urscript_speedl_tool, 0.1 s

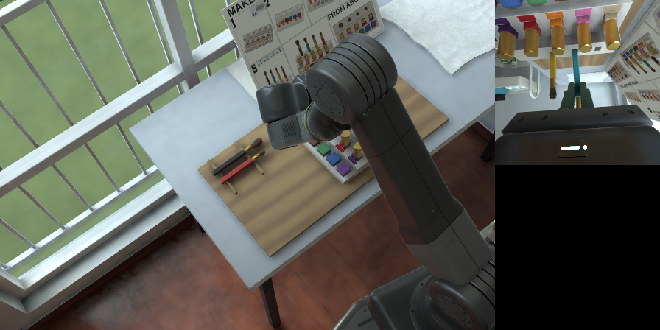R 105 1101 770, 63 61 48, -61 0 79, 11. Base. Camera 1251, -9 88 47, 99 10 0

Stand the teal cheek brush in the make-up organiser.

speedl(in_tool([0.020, 0.000, 0.013, 0.00, 0.00, 0.00]), a=5)
rq_move(255)
set_base([0.000, 0.000, 0.00])
